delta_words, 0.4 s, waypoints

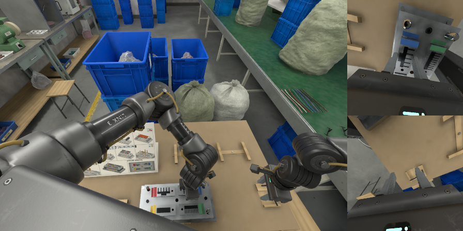R 357 617 141, 0 100 0, 20 0 98, 52. L 68 696 160, 0 100 0, 5 0 -100, 40. Base. Camera 802, 0 76 66, 100 0 0

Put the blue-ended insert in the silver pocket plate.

R right 0 tipaway 0 L down 2 close 10 B500500500
